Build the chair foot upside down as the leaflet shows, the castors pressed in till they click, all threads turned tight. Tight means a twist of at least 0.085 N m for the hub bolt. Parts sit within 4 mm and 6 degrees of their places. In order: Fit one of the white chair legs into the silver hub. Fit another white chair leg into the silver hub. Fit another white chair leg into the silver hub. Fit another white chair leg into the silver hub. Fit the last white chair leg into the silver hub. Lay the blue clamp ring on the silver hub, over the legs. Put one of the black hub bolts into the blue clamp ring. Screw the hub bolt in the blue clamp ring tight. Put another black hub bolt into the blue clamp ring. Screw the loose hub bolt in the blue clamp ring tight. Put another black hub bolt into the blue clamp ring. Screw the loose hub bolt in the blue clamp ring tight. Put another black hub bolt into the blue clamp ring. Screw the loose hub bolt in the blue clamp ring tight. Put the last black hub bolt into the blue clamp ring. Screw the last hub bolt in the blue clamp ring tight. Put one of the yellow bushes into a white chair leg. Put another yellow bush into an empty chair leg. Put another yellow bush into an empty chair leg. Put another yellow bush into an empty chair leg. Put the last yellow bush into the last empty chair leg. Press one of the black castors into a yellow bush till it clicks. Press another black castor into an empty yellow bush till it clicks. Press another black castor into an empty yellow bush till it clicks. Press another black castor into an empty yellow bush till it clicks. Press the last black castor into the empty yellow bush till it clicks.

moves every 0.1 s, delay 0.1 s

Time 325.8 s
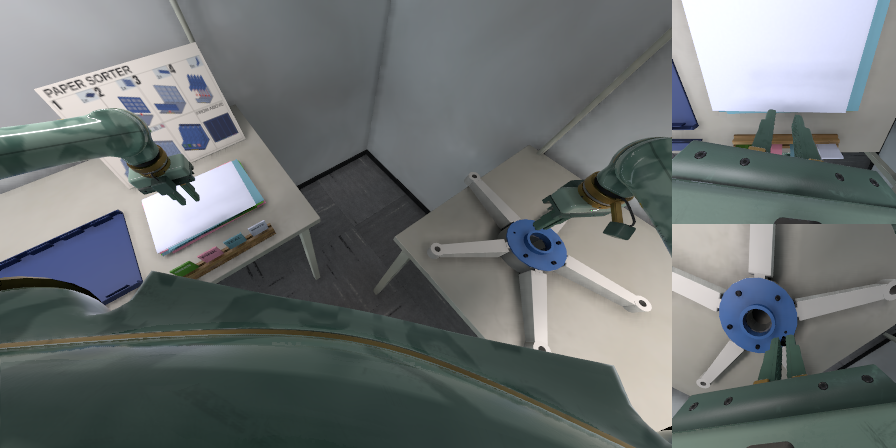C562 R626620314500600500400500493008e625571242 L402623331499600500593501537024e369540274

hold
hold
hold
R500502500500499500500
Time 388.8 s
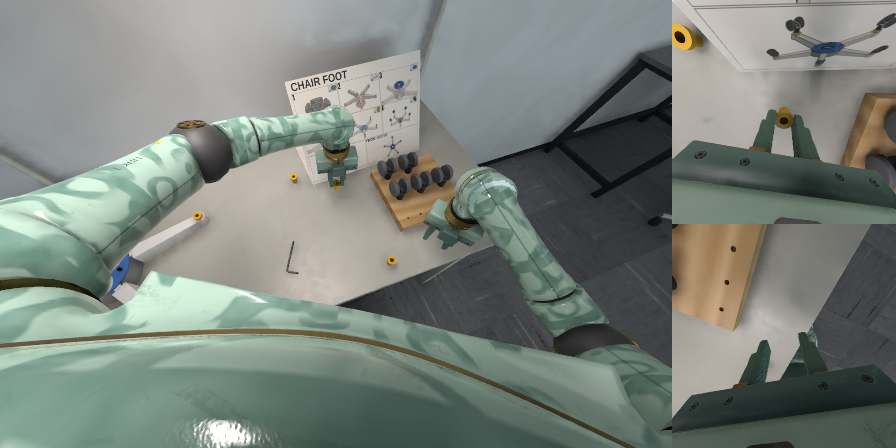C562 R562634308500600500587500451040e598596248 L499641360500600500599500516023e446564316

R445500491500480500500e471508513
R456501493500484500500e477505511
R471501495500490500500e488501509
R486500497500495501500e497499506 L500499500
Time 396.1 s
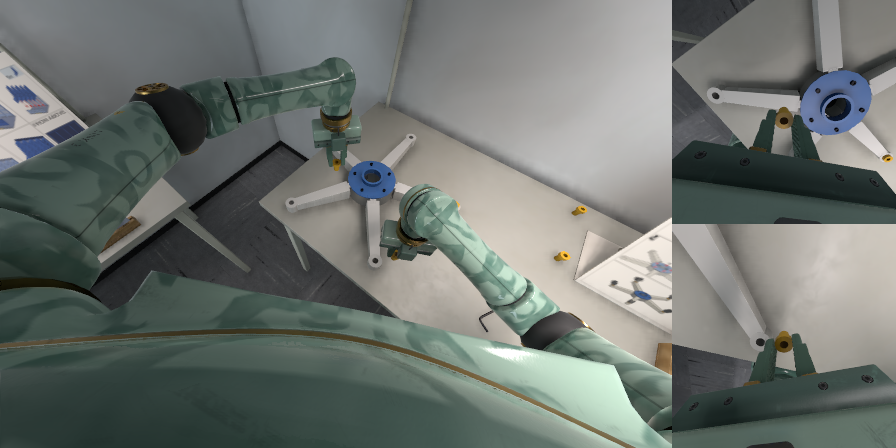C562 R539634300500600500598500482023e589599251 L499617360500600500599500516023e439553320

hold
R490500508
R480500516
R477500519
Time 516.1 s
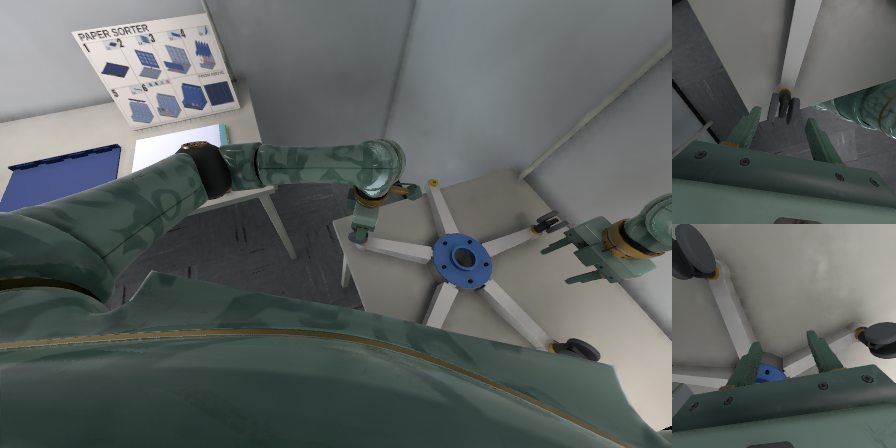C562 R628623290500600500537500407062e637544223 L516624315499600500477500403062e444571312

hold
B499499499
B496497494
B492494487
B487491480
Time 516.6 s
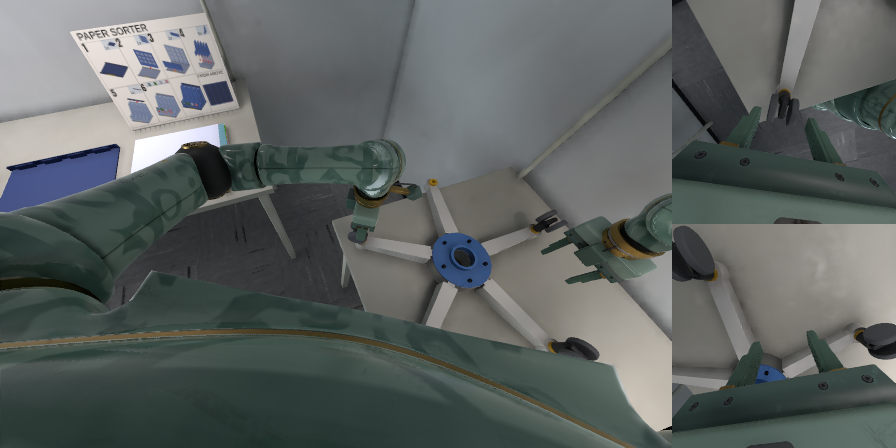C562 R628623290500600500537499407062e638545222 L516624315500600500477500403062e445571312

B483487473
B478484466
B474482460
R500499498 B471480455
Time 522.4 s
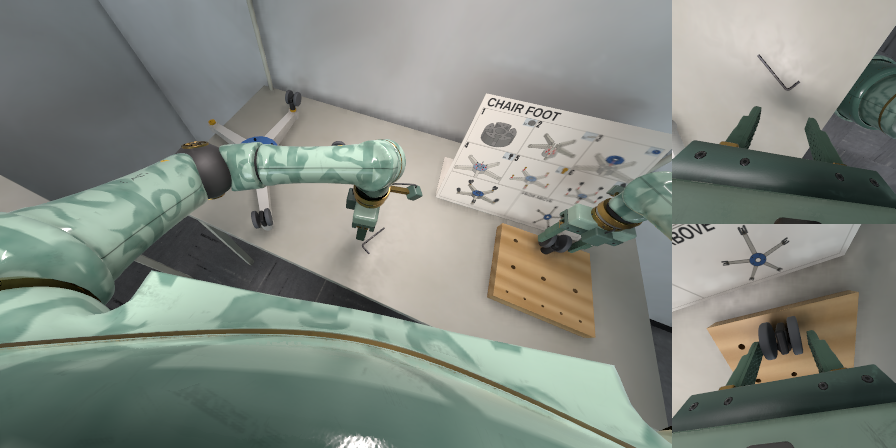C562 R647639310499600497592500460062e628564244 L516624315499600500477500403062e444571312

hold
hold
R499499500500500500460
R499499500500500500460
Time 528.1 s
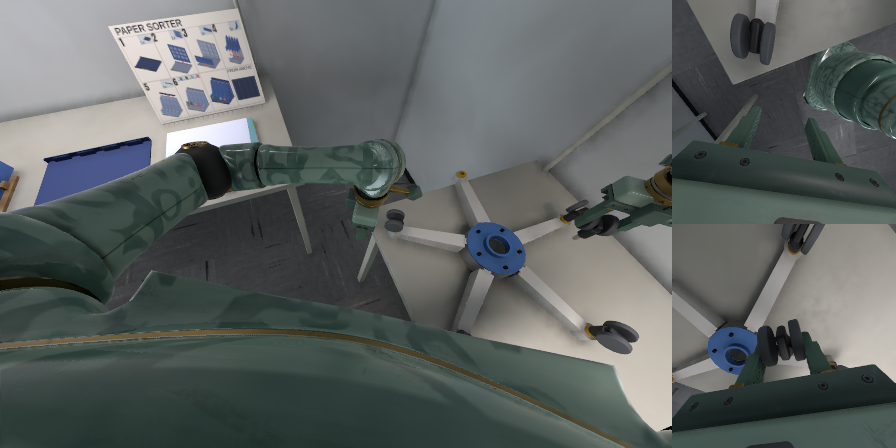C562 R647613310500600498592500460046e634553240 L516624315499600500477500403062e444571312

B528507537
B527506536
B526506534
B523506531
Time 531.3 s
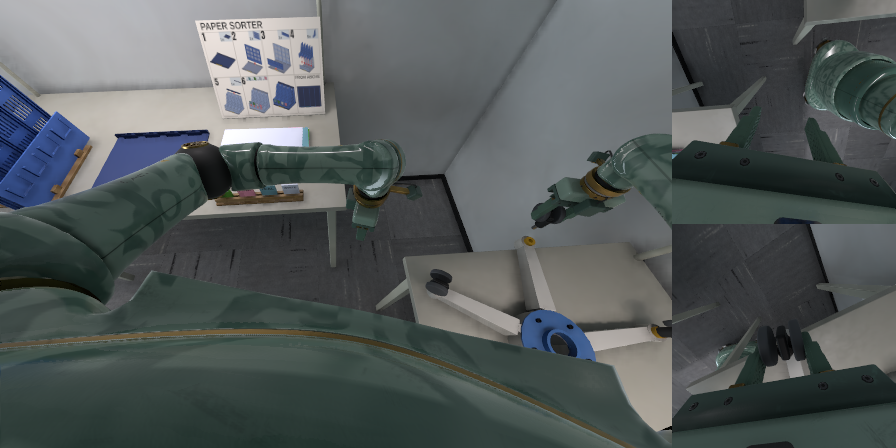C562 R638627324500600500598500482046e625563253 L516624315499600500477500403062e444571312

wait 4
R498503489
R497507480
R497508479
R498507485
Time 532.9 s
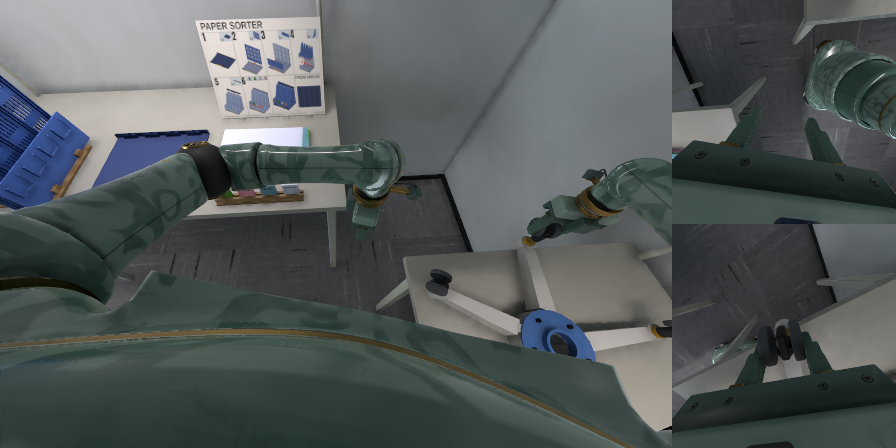C562 R637635316500600500598500482046e627566246 L516624315499600500477500403062e444571313

R500509499
R499509499
R500512499
R500513499
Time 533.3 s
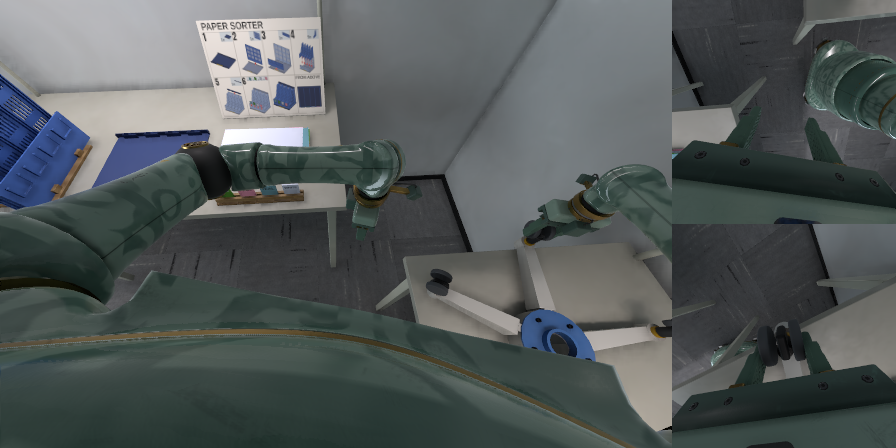C562 R638637317501600501598500482046e627566247 L516624315500600500477500403062e445571313

R500511499
R500508499
R500504499
R500500499
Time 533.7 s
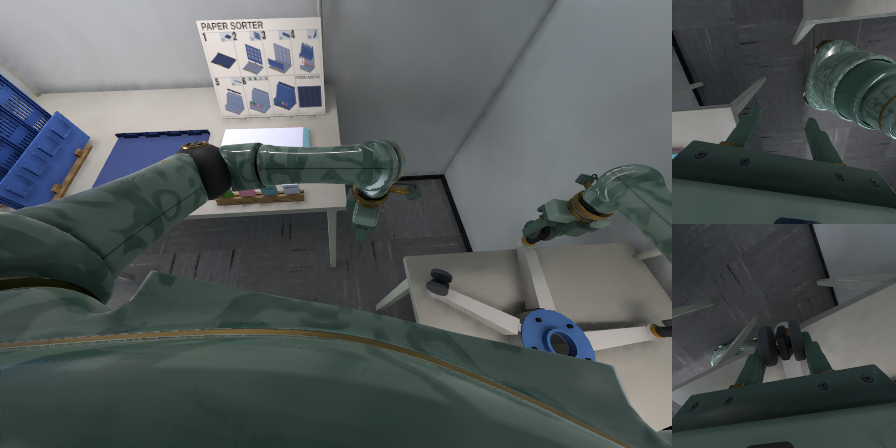C562 R638637316501600500598500482046e627566246 L516624315500600500477500403062e445571313

R500497499
R500496499
hold
hold
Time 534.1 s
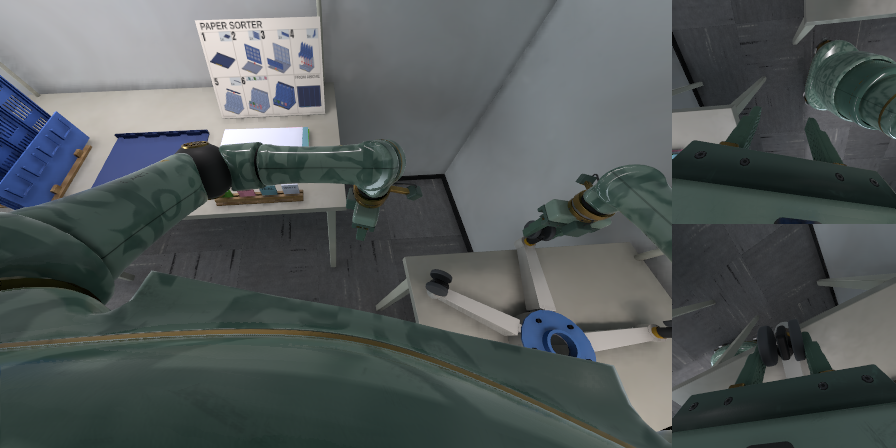C562 R637637316501600501598500482046e627566245 L516624315499600500477500403062e444571312

R500496499499499501516
hold
hold
R499500500500500500500
hold
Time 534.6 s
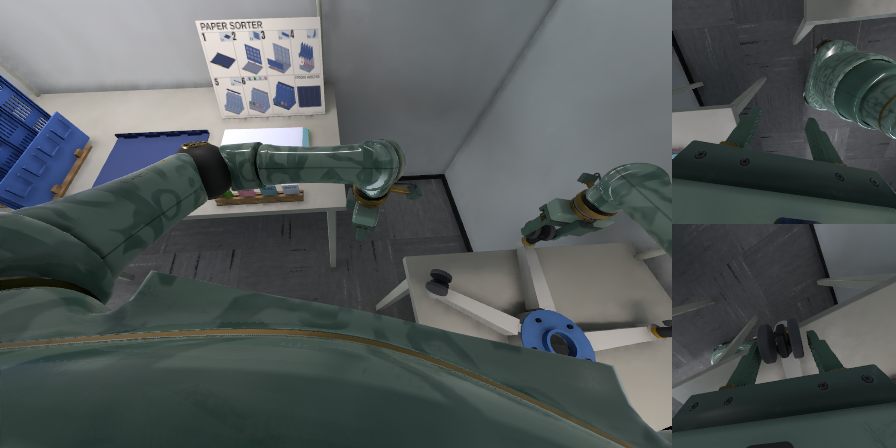C562 R638636316500600500599500483062e627566246 L516624315499600500477500403062e444571313

hold
hold
R500488499
R500475499
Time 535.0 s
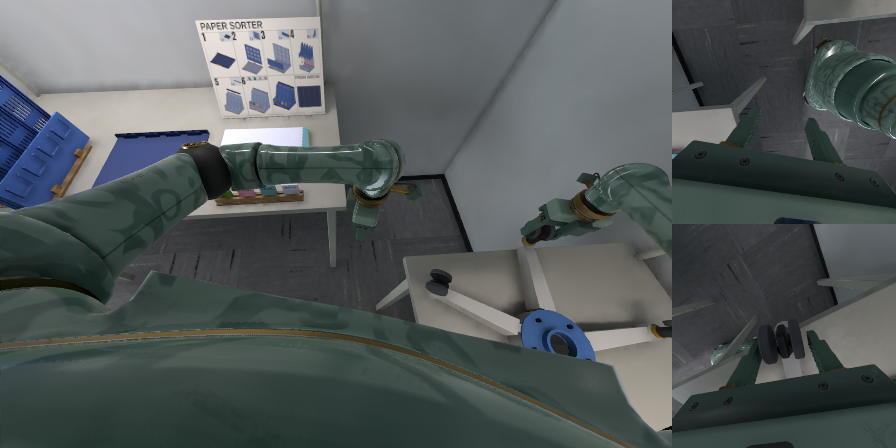C562 R637635316500600500599500483062e628565246 L516624315499600500477500403062e444571312

R499466498
R496465496
R492466490
R488467484
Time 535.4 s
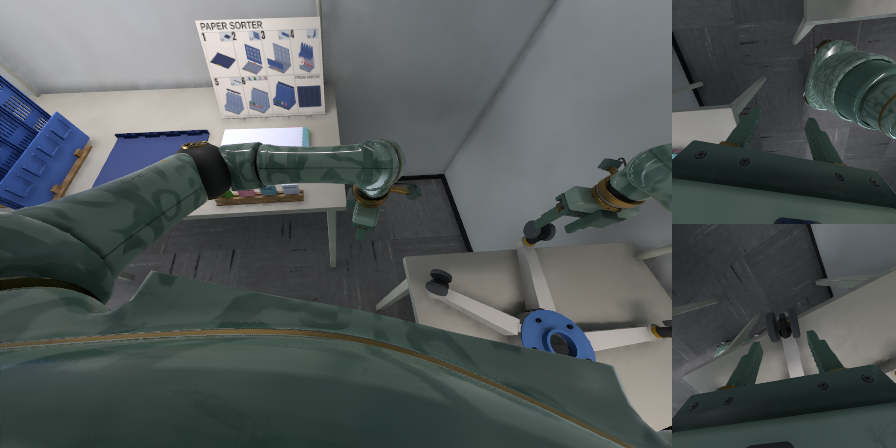C562 R636620314501600501598500483062e632558242 L516624315499600500477500403062e444571312

R483467476499500501500
R479469472
R481476475
R486483482
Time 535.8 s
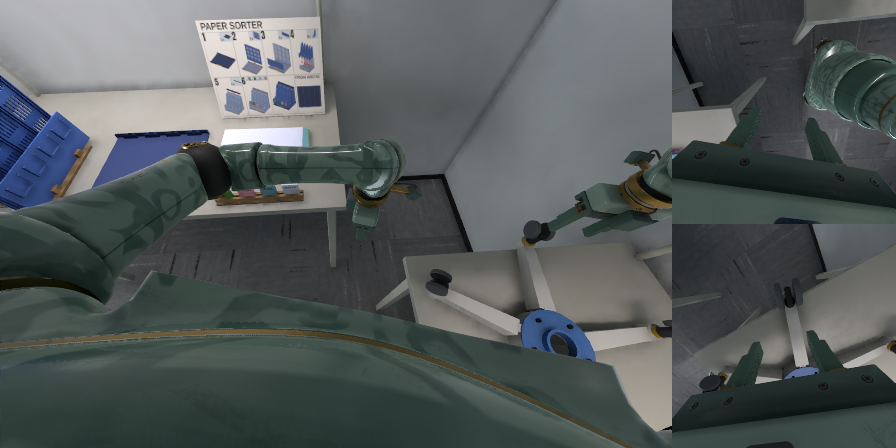C562 R629608304501600501599499483062e636549232 L516624315499600500477500403062e444571313

R493492490
hold
R499500499
hold
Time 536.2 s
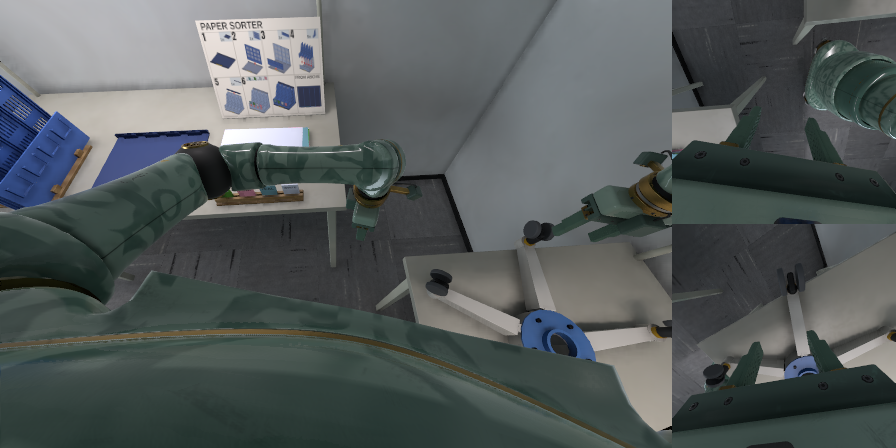C562 R627606302500600500599500483062e637547230 L516624315499600500477500403062e444571312

hold
hold
hold
hold
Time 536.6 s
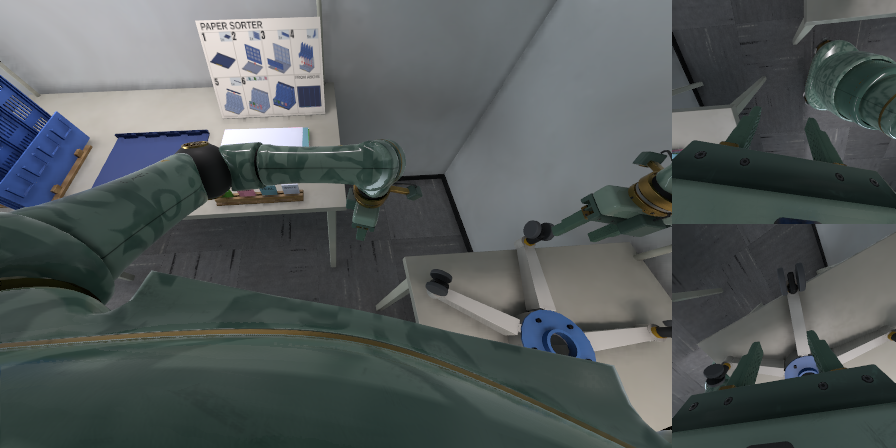C562 R627606302500600500599500483062e637547230 L516624315499600500477500403062e444571312

hold
hold
hold
hold
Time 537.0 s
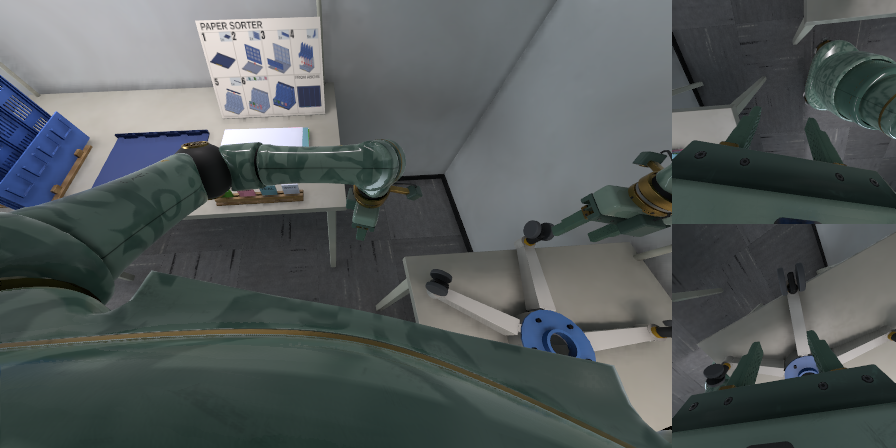C562 R627606302500600500599500483062e637547230 L516624315499600500477500403062e444571312

done
